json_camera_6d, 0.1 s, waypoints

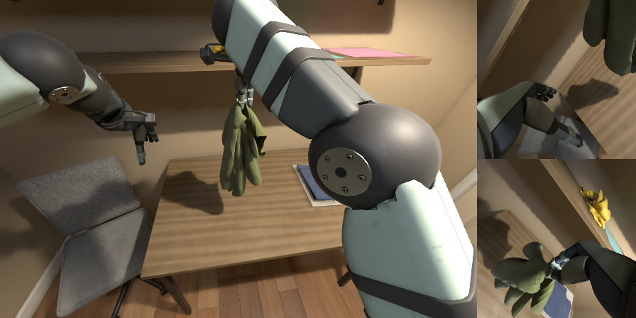R 7 -145 463, 0 79 62, -8 -62 78, 0, tips 13 29 105, 18 43 106, 4 40 106, -10 38 103. L -230 -26 451, 0 79 62, 8 61 -79, 81, tips 13 10 103, 18 -89 104, 3 -89 105, -11 -90 102. Base. Head -5 38. Camera 1514, 0 -79 -62
{"right": {"position": [0.007, -0.145, 0.463], "rotation": [-0.997, 0.044, -0.061, -0.076, -0.616, 0.784], "gripper": 0.000, "thumb": [0.013, 0.029, 0.105], "index": [0.018, 0.043, 0.106], "middle": [0.004, 0.040, 0.106], "ring": [-0.010, 0.038, 0.103]}, "left": {"position": [-0.230, -0.026, 0.451], "rotation": [0.996, -0.052, 0.067, 0.085, 0.613, -0.785], "gripper": 0.081, "thumb": [0.013, 0.010, 0.103], "index": [0.018, -0.089, 0.104], "middle": [0.003, -0.089, 0.105], "ring": [-0.011, -0.090, 0.102]}, "base": [0.000, 0.000, 0.000], "head": [-0.085, 0.662]}

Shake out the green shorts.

{"right": {"position": [0.007, -0.145, 0.462], "rotation": [-0.996, 0.051, -0.068, -0.085, -0.615, 0.784], "gripper": 0.001, "thumb": [0.017, 0.066, 0.086], "index": [0.015, 0.022, 0.095], "middle": [0.004, 0.029, 0.099], "ring": [-0.010, 0.038, 0.102]}, "left": {"position": [-0.230, -0.026, 0.450], "rotation": [0.996, -0.051, 0.068, 0.085, 0.615, -0.784], "gripper": 0.081, "thumb": [0.013, 0.010, 0.103], "index": [0.018, -0.089, 0.104], "middle": [0.003, -0.089, 0.105], "ring": [-0.011, -0.090, 0.102]}, "base": [0.001, 0.000, 0.000], "head": [-0.085, 0.662]}
